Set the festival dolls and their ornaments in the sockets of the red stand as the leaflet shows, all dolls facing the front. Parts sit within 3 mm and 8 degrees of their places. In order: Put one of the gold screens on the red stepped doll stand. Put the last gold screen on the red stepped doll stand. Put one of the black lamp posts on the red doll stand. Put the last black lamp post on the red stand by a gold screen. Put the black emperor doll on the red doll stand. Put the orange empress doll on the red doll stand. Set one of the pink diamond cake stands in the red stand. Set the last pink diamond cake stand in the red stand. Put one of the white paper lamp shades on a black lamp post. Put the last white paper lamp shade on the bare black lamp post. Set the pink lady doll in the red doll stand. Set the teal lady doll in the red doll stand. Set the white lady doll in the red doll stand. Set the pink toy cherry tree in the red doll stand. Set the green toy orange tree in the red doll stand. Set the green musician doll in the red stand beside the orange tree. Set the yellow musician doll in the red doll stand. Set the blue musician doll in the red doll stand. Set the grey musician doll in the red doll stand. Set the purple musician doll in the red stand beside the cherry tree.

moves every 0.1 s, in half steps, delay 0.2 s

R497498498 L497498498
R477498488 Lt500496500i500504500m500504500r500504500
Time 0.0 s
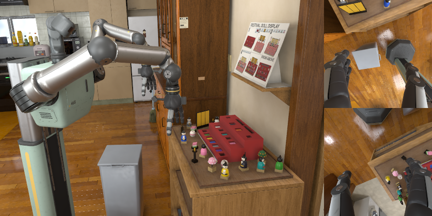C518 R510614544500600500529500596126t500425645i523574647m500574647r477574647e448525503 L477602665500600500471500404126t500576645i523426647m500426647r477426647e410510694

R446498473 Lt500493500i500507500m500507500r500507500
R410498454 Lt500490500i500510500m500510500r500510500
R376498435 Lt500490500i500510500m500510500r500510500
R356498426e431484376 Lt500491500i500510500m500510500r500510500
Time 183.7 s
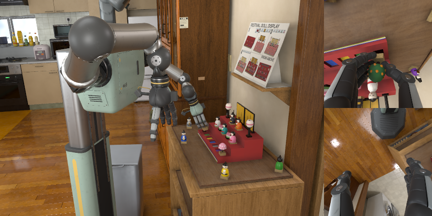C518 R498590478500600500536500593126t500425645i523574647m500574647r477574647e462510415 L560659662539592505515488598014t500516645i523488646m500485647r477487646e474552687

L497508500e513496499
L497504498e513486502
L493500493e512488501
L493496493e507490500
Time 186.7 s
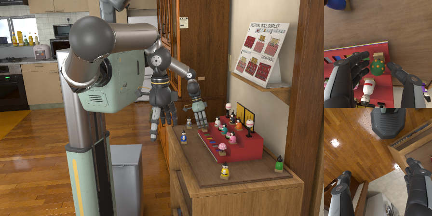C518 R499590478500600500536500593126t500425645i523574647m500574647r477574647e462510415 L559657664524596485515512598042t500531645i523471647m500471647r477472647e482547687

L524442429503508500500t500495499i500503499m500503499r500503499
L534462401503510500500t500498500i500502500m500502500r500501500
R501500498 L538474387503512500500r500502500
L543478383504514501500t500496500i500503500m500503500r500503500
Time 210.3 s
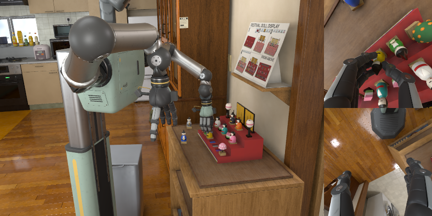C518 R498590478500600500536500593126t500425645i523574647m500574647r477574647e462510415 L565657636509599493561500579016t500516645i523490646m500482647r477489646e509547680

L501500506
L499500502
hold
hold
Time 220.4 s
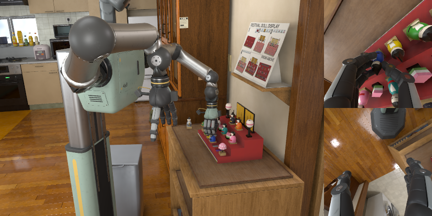C518 R498590478500600500536500593126t500425645i523574647m500574647r477574647e462510415 L568658624503599486561509579016t500515645i523489645m500481647r477489645e518548675

Lt500499500m500501500
Lt500501500i500499500m500499500r500499500
hold
Lt500501500i500498500m500499500r500498500
L498494499t500502500i500498500m500499500r500498500
L498480499t500504500i500495500m500496500r500495500
L497464500500498500500t500507500i500492501m500494500r500491501
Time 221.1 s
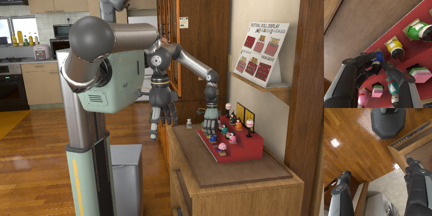C518 R498590478500600500536500593126t500425645i523574647m500574647r477574647e462510415 L568658624502599487561509579019t500517645i523488645m500480647r477488645e518548675

L494448508500494500500i500492501m500496499
L489438522502488501500i500494501r500494501
L477446552503472502500m500501499
L469462581503458502500t500502500i500497500m500501500r500497500
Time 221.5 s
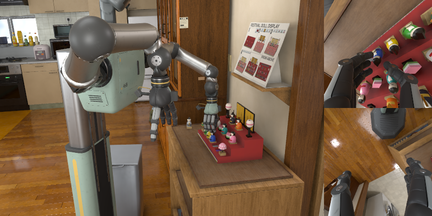C518 R499590478500600500536500593126t500425645i523574647m500574647r477574647e462510415 L568649625503599487558509581030t500523645i523480646m500475647r477480646e515547677

Re502500501 L462476596503450502500t500504500i500495500m500498500r500496500e420496529
L462486601504446501500i500496500m500498500r500496500
L461494602504446501500
L459498604503446502500
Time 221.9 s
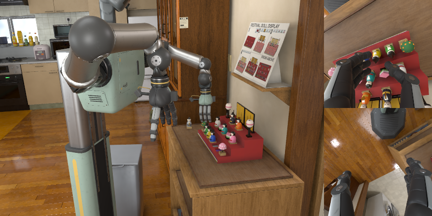C518 R498590478500600500536500593126t500425645i523574647m500574647r477574647e462510415 L561641644505599490529508595033t500526645i523475647m500475646r477476647e500544683

L463502602503446500500e436498510
L461506602504446498500e435502508
L461508602504446498500e443500503
L461512602503446500500e454502499
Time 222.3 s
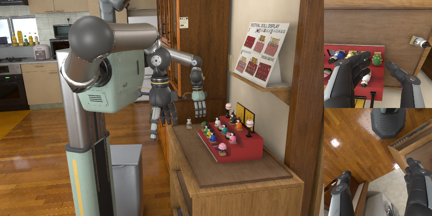C518 R498590478500600500536500593126t500425645i523574647m500574647r477574647e462510415 L553642667508600495487506599036t500527645i523474647m500473646r477474647e483543687

L463518599502446497500
L463522592502450497500
L469524577502460497500
L476526557502470497500
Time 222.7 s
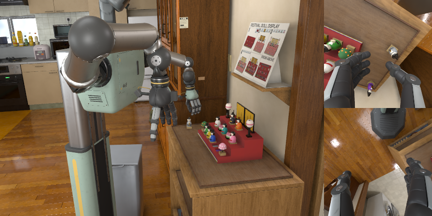C518 R498590478500600500536500593126t500425645i523574647m500574647r477574647e462510415 L545646690510599500449505586036t500528645i523474647m500473646r477474647e472544687

L487524532501482498500
L493520513
L498512503501498498500
hold
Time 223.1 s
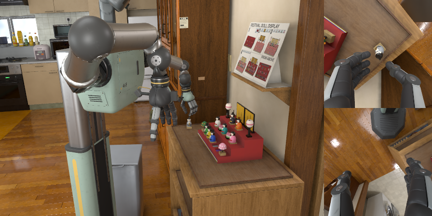C518 R498590478500600500536500593126t500425645i523574647m500574647r477574647e462510415 L542652701511599503433505574036t500528645i523474647m500473646r477474647e469544687

hold
hold
hold
hold
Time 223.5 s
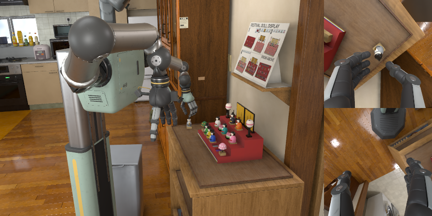C518 R498590478500600500536500593126t500425645i523574647m500574647r477574647e462510415 L541653701512599503432505574036t500528645i523474647m500473646r477474647e469545687

L497508498500502500500e504508501
L495522496e507512500
L495532496498502499500e512514501
L496536499t500498500i500502500m500501500r500502500
L496532499500500500500t500495500i500505500m500504500r500505500
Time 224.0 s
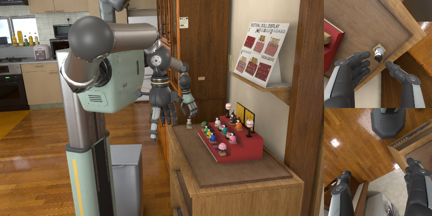C518 R498590478500600500536500593126t500425645i523574647m500574647r477574647e462510415 L541654701511599503433505574036t500528645i523474647m500473646r477474647e470546687

L498524499
L498514499t500495500i500505500m500504500r500505500
L497506498t500495500i500505500m500504500r500505500
Lt500495500i500505500m500504500r500505500
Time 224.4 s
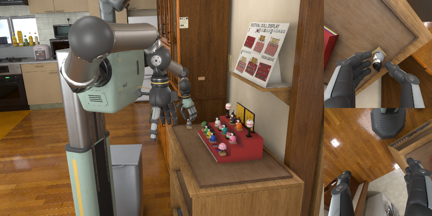C518 R498590478500600500536500593126t500425645i523574647m500574647r477574647e462510415 L541663701511599502434506575030t500524645i523477647m500476646r477477647e473548687

Lt500495500i500505500m500504500r500505500
Lt500495500i500505500m500504500r500505500
Lt500495500i500505500m500504500r500505500
Lt500501500i500505500m500499500r500505500
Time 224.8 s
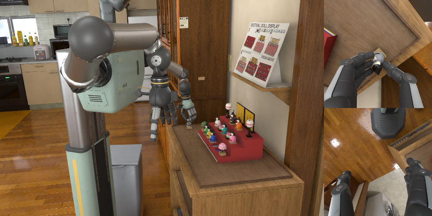C518 R498590478500600500536500593126t500425645i523574647m500574647r477574647e462510415 L541664700511599502434506574020t500519645i523483647m500481646r477483647e473548687

Lt500499500i500501500m500501500r500501500
Lt500495498i500501499m500503499r500501499
Lt500492497i500501499m500504499r500501499
Lm500504499
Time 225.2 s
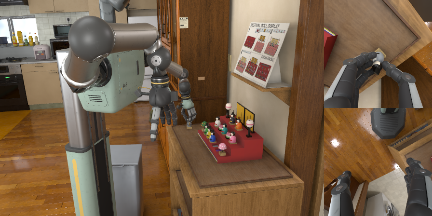C518 R498590478500600500536500593126t500425645i523574647m500574647r477574647e462510415 L541664700511599502434506574019t500518645i523488647m500481647r477488647e473548687

Lm500506498r500501499
Lt500496499i500501500
Lm500507498r500501500
L498494499
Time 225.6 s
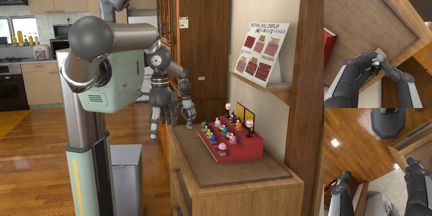C518 R498590478500600500536500593126t500425645i523574647m500574647r477574647e462510415 L541664700511599502434506574016t500514644i523489646m500480647r477489646e473548687

L498480499
L498464496500502500500
L501444481500508500500
L506430457503518500500e476486500
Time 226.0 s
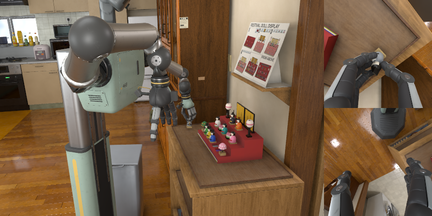C518 R499590478500600500536500593126t500425645i523574647m500574647r477574647e462510415 L541662700511599502434506574017t500515644i523490646m500480647r477490646e473548687

L513432431506528499500e483488500
L517440411506538499500e497488500
L518448400504542501500e510488503
L521454396504544501500e522492504
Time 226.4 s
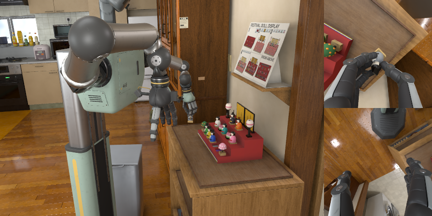C518 R498590478500600500536500593126t500425645i523574647m500574647r477574647e462510415 L543649692512599503444504583017t500515644i523490646m500480647r477490646e468544687

L521462396506544499500e536498501
L523466393506544499500e548500502
L521470392507546500500
L523474393507546500500
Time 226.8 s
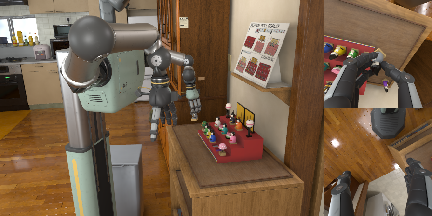C518 R499590478500600500536500593126t500425645i523574647m500574647r477574647e462510415 L547640672513599503470501595017t500515644i523490646m500480647r477490646e472543687

L523478393506546499500e586492491
L526484393506546499500
L527490391507546500500
L527496394507546500500
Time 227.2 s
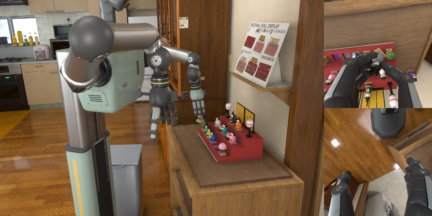C518 R499590478500600500536500593126t500425645i523574647m500574647r477574647e462510415 L553633646515599504509495599017t500515644i523490646m500480647r477490646e487542686

L529506395507546500500
L529518398507544500500
L533538417506536499500
L533558440504528501500
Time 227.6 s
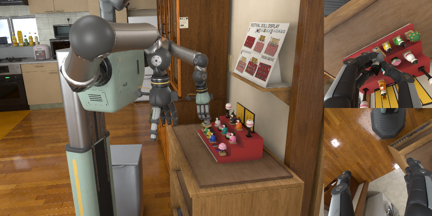C518 R499590478500600500536500593126t500425645i523574647m500574647r477574647e462510415 L560633622516599504544489589017t500515644i523490646m500480647r477490646e512544678

L526566472503516500500
L518562496
L509546504
L502526504
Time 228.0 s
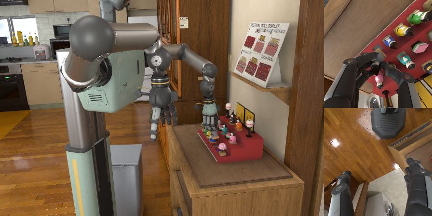C518 R499590478500600500536500593126t500425645i523574647m500574647r477574647e462510415 L567645608517599504562486578017t500515644i523490646m500480647r477490646e528549668

L500510500
L498502499
hold
hold
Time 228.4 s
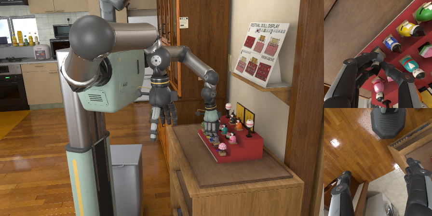C518 R498590478500600500536500593126t500425645i523574647m500574647r477574647e462510415 L569652609517598504562486578017t500515644i523490646m500480647r477490646e529551667

hold
Li500501500m500508498
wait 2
L497500500
L497504500501502498500
L496508502
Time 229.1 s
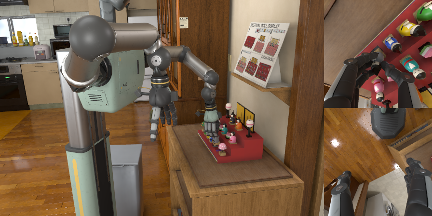C518 R498590478500600500536500593126t500425645i523574647m500574647r477574647e462510415 L569652609517598504561486578016t500515645i523490646m500481647r477490646e529551667

L496508499501502498500
L496510499
L497506498
L494502495
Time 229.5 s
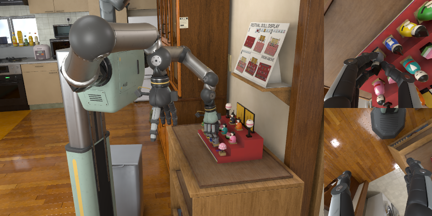C518 R498590478500600500536500593126t500425645i523574647m500574647r477574647e462510415 L568654609518598505563485577016t500515645i523490646m500481647r477490646e529552667

L493498493
L493498493
L498500499495500504500
L501502506490500507500
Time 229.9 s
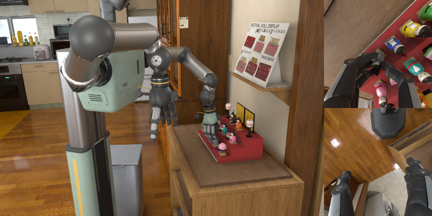C518 R498590478500600500536500593126t500425645i523574647m500574647r477574647e462510415 L568655608518598505563485577016t500515645i523490646m500481647r477490646e530552666

L503504510486500509500
L506504509486500509500
L506502509486500509500
L507502507487500508500
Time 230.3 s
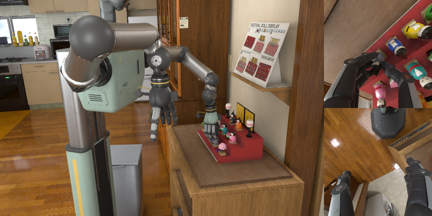C518 R498590478500600500536500593126t500425645i523574647m500574647r477574647e462510415 L568656609512599497563494577016t500515645i523490646m500481647r477490646e527552668

L504504508489500509500
L503504507490500507500
L500500503495500504500
Lt500497499
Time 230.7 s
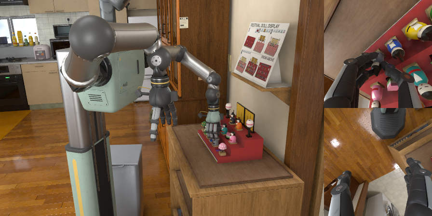C518 R498590478500600500536500593126t500425645i523574647m500574647r477574647e462510415 L570657611505599488563506577016t500515645i523490646m500481647r477490646e525551670

L498498499t500498499i500499500m500505498r500499500
hold
Lt500499500m500504499
Lt500499500m500501500r500501500
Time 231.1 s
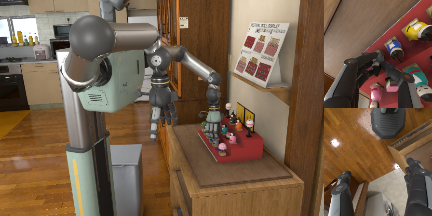C518 R498590478500600500536500593126t500425645i523574647m500574647r477574647e462510415 L570658611504599486563508577016t500515645i523490646m500482647r477489646e525551670

Lt500499500m500499500r500501500
Lt500500499r500499500
L498496499t500501500i500499500m500499500
Lt500502500i500498500m500499500r500498500
L498494499t500504500i500496500m500497500r500496500
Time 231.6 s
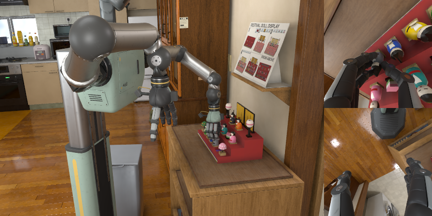C518 R498590478500600500536500593126t500425645i523574647m500574647r477574647e462510415 L570658611504599486563508577018t500516645i523490646m500480647r477490646e525551670

L497482500t500507500i500491500m500494500r500491500
L496466499i500490501r500491501
L488448499t500505500m500497500r500493501
L482436504500496500500m500500499
